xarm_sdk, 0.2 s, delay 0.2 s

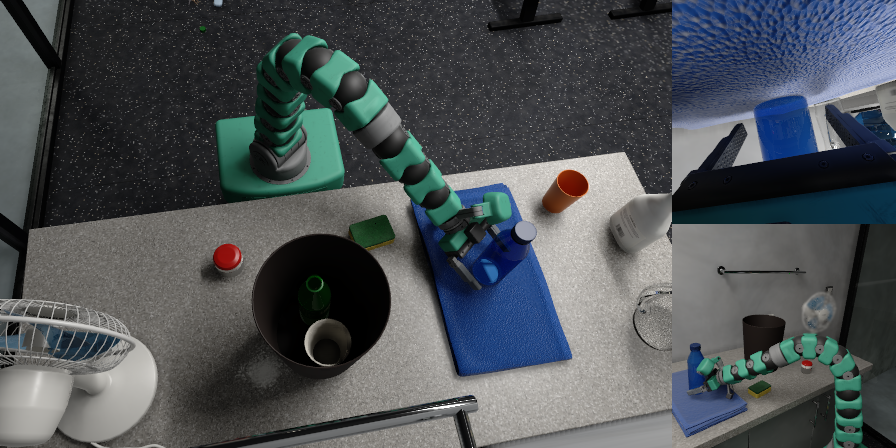R 547 418 51, 69 55 -47, -63 78 0, 110. Camera 849 -24 1039, -41 11 -90, 17 98 4
arm.set_servo_cartesian([547.2, 418.2, 50.9, 179.6, 61.8, -141.5])
arm.set_gripper_position(850)

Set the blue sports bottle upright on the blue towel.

arm.set_servo_cartesian([509.8, 388.3, 80.9, 179.5, 61.8, -141.7])
